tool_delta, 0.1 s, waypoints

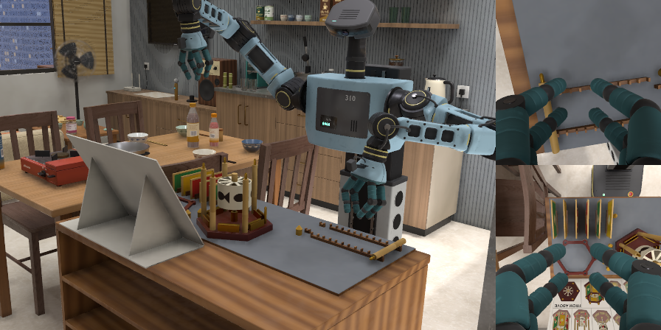R -157 171 1759, 12 98 13, 73 0 -69, 24, tips 19 -20 131, 19 20 131, -19 20 131, -19 -20 131. L 287 462 1321, -23 97 -10, -62 -6 78, 24, tips 19 20 131, 19 -20 131, -19 -20 131, -19 20 131. Base. Camera 590, 0 25 97, 100 -2 0

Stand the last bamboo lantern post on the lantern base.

R500500500500501500500i500500500m500500500r500501500 L469448550507477487499t500501500i500500500m500500500r500501500 B500500500
